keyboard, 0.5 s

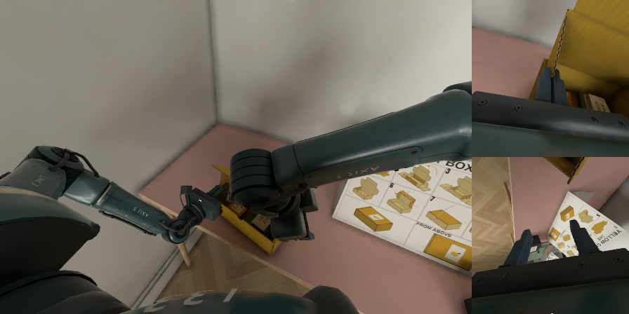R 138 349 216, 55 80 23, 0 -27 96, 62. L -41 504 432, 59 5 80, 80 -9 -59, 2. Base. Head 24 41. Camera 615, 0 65 76, 100 0 0

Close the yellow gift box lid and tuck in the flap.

R> a25 r6 w70 k2 e14 j14 z19 L> x2
